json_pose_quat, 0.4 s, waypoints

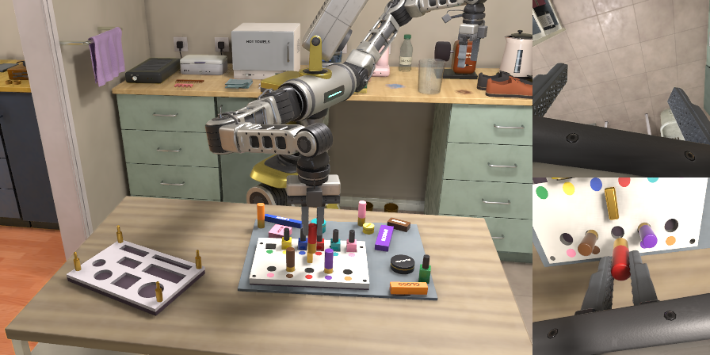R 395 -550 135, 0 0 -100, 80 61 0, 18. L 381 398 326, 0 0 -100, 0 100 0, 110. Base. Camera 964 -1427 738, -57 71 -42, 79 61 -2
{"right": {"position": [0.395, -0.550, 0.135], "rotation": [0.001, 0.444, 0.896, 0.000], "gripper": 0.018}, "left": {"position": [0.381, 0.398, 0.326], "rotation": [0.000, -0.001, 1.000, 0.000], "gripper": 0.110}, "base": [0.000, 0.000, 0.000]}

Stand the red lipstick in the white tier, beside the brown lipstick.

{"right": {"position": [0.390, -0.553, 0.091], "rotation": [0.000, 0.444, 0.896, -0.001], "gripper": 0.014}}
